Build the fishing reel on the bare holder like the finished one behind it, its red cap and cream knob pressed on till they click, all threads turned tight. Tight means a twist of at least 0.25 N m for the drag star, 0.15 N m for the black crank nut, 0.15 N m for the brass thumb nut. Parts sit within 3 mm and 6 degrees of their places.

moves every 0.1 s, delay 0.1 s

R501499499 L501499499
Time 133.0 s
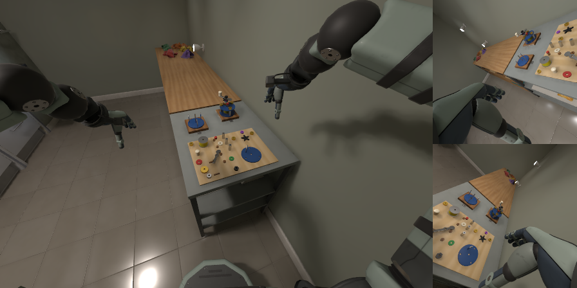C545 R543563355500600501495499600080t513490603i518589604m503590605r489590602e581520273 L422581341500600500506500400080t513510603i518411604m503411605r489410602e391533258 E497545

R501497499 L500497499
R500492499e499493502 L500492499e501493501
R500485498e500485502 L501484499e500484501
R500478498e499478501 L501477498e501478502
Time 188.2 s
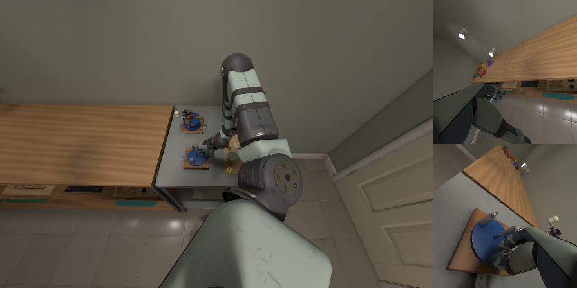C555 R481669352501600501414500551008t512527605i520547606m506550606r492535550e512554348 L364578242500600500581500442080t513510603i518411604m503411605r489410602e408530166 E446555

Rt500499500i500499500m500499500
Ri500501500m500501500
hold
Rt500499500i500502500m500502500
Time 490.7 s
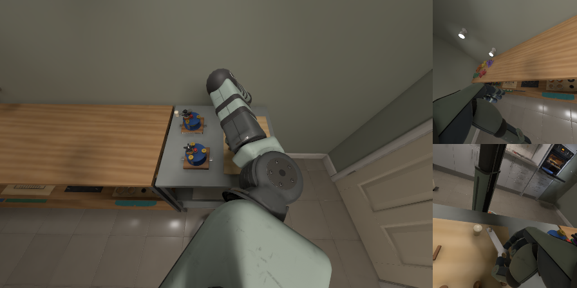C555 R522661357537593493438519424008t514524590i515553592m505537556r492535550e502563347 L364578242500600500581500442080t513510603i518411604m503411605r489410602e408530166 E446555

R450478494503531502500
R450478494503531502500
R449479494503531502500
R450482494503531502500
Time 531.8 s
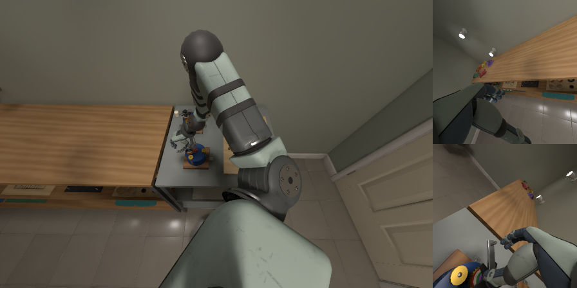C555 R452649350499600500401499514052t515504604i520569605m506569605r492534556e491537333 L363578242500600500582500442080t513510603i518411604m503411605r489410602e408530167 E446555

R500500518t495509500
R511500517t493505500
R519500511t497500500
R521499503t498496500
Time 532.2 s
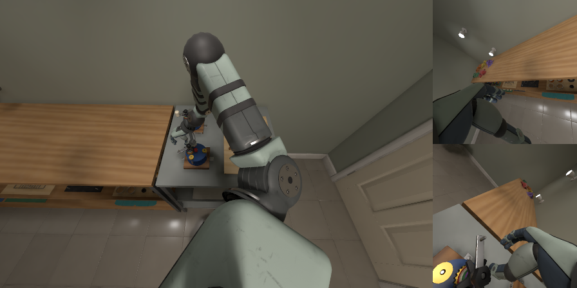C555 R453649357500600501401499514040t512516604i520569605m506569605r492534556e492539333 L364578242500600500581500442080t513510603i518411604m503411605r489410602e409530166 E446555

R517499491t500495500
R510499483t501496500
R504500487
Rt503499500
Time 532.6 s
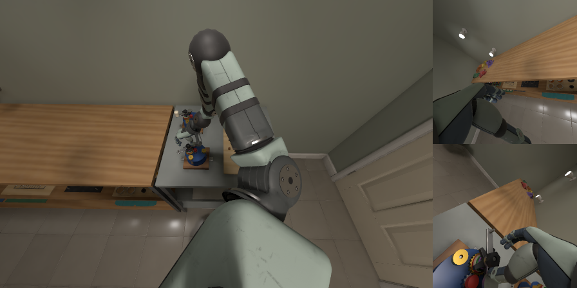C555 R459649353499600501401499514046t511510604i520569605m506569605r492534556e494538335 L364578242500600500581500442080t513510603i518411604m503411605r489410602e408530166 E446555

R500499499
hold
R500499498
R495499494t501501500
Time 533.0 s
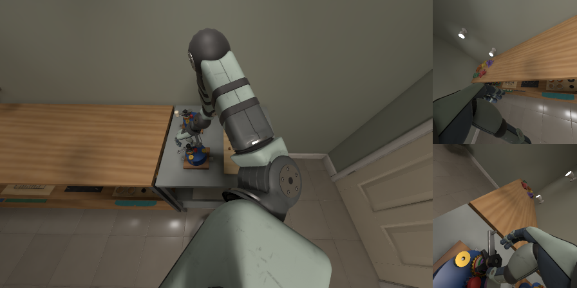C555 R459649353499600501401499514047t512509604i520569605m506569605r492534556e495537334 L364578242500600500581500442080t513510603i518411604m503411605r489410602e409530166 E446555

R489499490
R484499492t502503500
R482499498t502506500
R482499507t501508500
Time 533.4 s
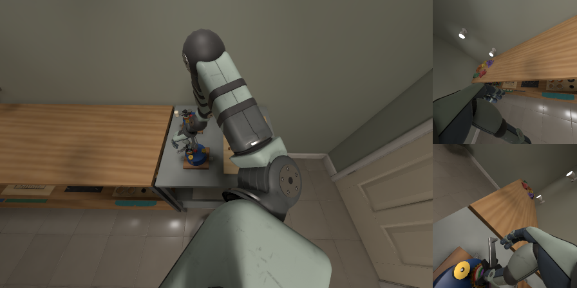C555 R454649350500600500401499514052t515504604i520569605m506569605r492534556e491537333 L363578242500600500582500442080t513510603i518411604m503411605r489410602e408530166 E446555

R486500515t498509500
R499500520t496507500
R511500519t497501500
R520499510t499498500
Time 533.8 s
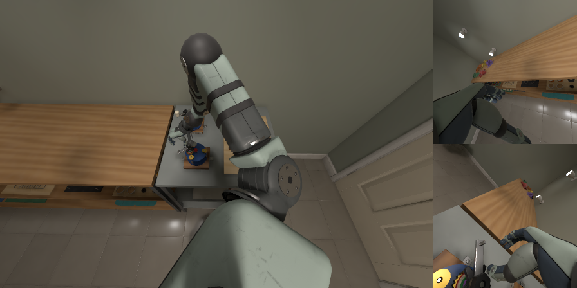C555 R451649356500600501401499514043t514513604i520569605m506569605r492534556e491539333 L364578242500600500581500442080t513510603i518411604m503411605r489410602e409530166 E446555

R523499499t499497500
R518499488
R510499483
R504499487
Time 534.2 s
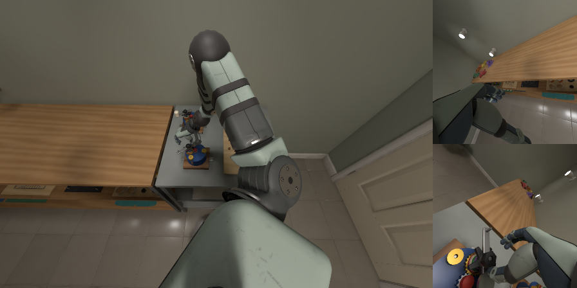C555 R458649355499600501401499514046t512510604i520569605m506569605r492534556e494538335 L364578242500600500582500442080t513510603i518411604m503411605r489410602e408530166 E446555

R501499494t501500500
hold
Rt502501500
R501500500500499500500t501501500i500498500m500498500
R504500498500491500500i500495500m500495500
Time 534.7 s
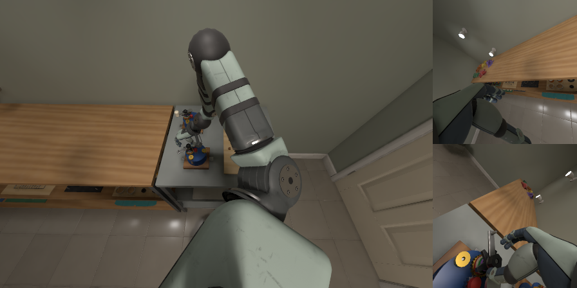C555 R459649353499600501401499514047t512509604i520569605m506569605r492534556e495537334 L364578242500600500581500442080t513510603i518411604m503411605r489410602e409530166 E446555

R507500497500482500500
R508500498500471500500i500498500m500498500
R508500499500463500500t500512499i500496499m500496499r500500499
R506500499500459500500t500502500i500498500m500499500r499500500
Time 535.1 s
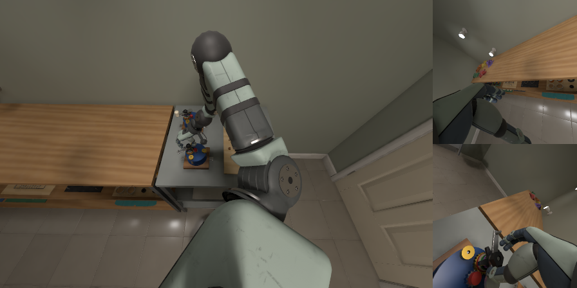C555 R460649352499600501400499497042t513509604i520564606m506564605r492534556e496540336 L364578242500600500581500442080t513510603i518411604m503411605r489410602e409530166 E446555

R503500499500460500500t500503500m500499500r499500500
R502499499500466500500t500505500i500498500m500498500r500500501
R501499499500475500500t501521496i499491498m499491498r501500498
R501499499500487500500t500501500i501500500m500500501r501500500
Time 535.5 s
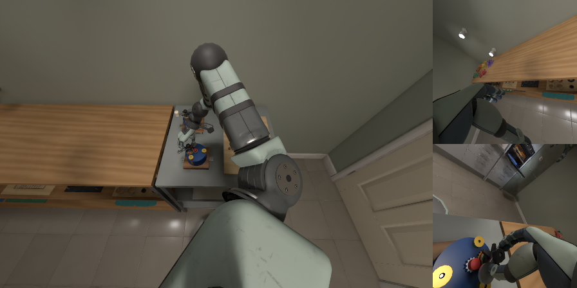C555 R462649352499600501421500439034t513515604i520562605m506562605r491534556e494546338 L364578242500600500581500442080t513510603i518411604m503411605r489410602e409530166 E446555

Ri501503501m500503501
Rt499492501r500500501
Ri500502500
Rt500499501
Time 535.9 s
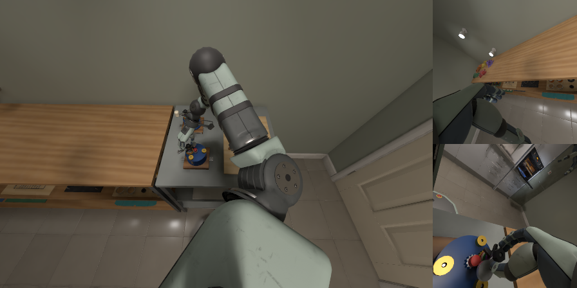C555 R462649352499600501429500430031t513517604i520561606m505562605r492534555e493547339 L364578242500600500581500442080t513510603i518411604m503411605r489410602e409530166 E446555

hold
Rt500505500i500495500m500496500
Rt500507500i500492500m500493500
Ri500492500m500490500
R501500499500501500500t500506500i500495500m500495500
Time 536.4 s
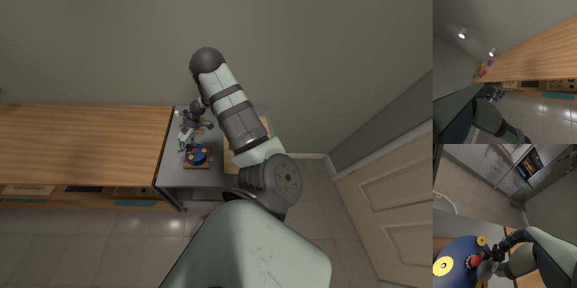C555 R462649352499600501428500430026t513520605i520558605m505559605r492534555e493547339 L364578242500600500581500442080t513510603i518411604m503411605r489410602e409530166 E446555

Rt500501500m500497500
Rt501510497i499496499m500496498r500500499
R501499499500505500500t502519493i498492497m500492496r500500497
R501499499500513500500t503526490i498488496m499489495
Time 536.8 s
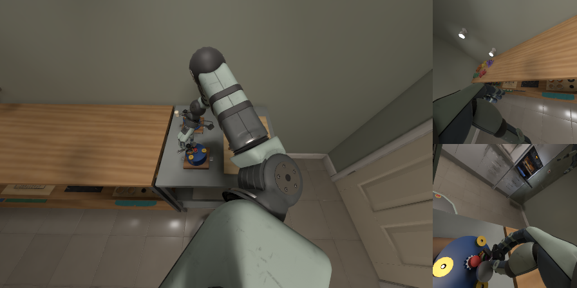C555 R462649352499600501428500431020t512522605i520554606m505554606r492534555e493547339 L364578242500600500581500442080t513510603i518411604m503411605r489410602e409530166 E446555

R500499499500522500500t502521493i499491497m499491496
R500499499500532500500t501516495i499493498m499492497r500500498
R500499499500538500500r500500498
R500499500500540500500r500500498
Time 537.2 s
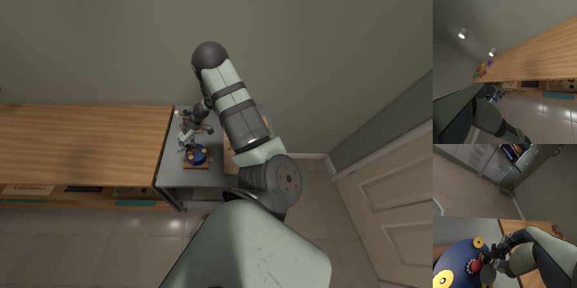C555 R462650352500600501410500455016t513524604i520553605m505554605r492534552e495544338 L364578242500600500581500442080t513510603i518411604m503411605r489410602e408530166 E446555

R500499500500540500500r500500498
R500499500501540500500
R500499500501540500500r500500498
R500499500501540500500
